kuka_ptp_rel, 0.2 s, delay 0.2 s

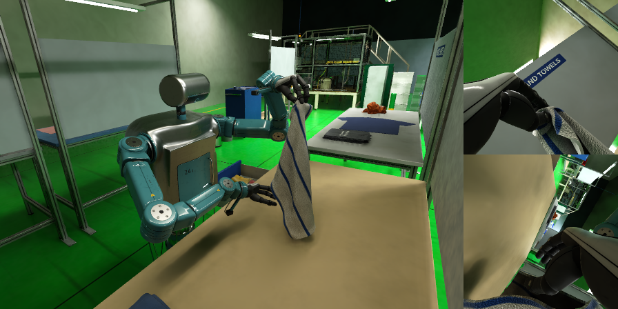R joints 73 26 -91 116 6 -33 -15, 475 100 917, 85 37 -37, -40 92 0, 41, tips 15 19 125, 21 75 125, 4 75 126. L joints 91 29 -28 115 44 -82 33, 558 116 1311, 67 -31 -67, -61 28 -74, 0, tips 15 -39 124, 22 -53 127, 5 -54 124. Torso joints 250. Base. Camera 876 -701 1435, -57 75 -34, 80 59 -3

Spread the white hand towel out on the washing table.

R: PTP_REL {A1 -0.77, A2 -1.77, A3 0.68, A4 -4.66, A5 -1.59, A6 3.79, A7 -0.58}
R: GRIP(40.6)
